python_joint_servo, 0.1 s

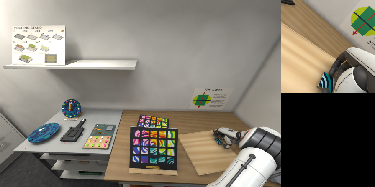R joints 57 51 76 35 53 -110, 549 -516 13, 1 -1 -100, 99 10 1, 22, tips 24 37 155, 24 98 156, 9 61 105, -14 57 94, -30 56 85. Torso joints 500. Base. Camera 32 156 792, 87 2 -50, 3 -100 0
arm.servo_j([0.995, 0.884, 1.319, 0.608, 0.928, -1.919])
arm.gripper.move(0.022)
arm.move_thumb(0.024, 0.037, 0.155)
arm.move_index(0.024, 0.098, 0.156)
arm.move_middle(0.009, 0.061, 0.105)
arm.move_ring(-0.014, 0.057, 0.094)
arm.move_little(-0.030, 0.056, 0.085)
torso.move(0.500)
base.move(0.000, 0.000, 0.000)

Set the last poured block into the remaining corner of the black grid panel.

arm.servo_j([0.996, 0.884, 1.320, 0.608, 0.928, -1.919])
arm.gripper.move(0.018)
arm.move_thumb(0.024, 0.039, 0.153)
arm.move_index(0.024, 0.095, 0.154)
arm.move_middle(0.009, 0.061, 0.101)
arm.move_ring(-0.014, 0.057, 0.090)
arm.move_little(-0.029, 0.056, 0.081)
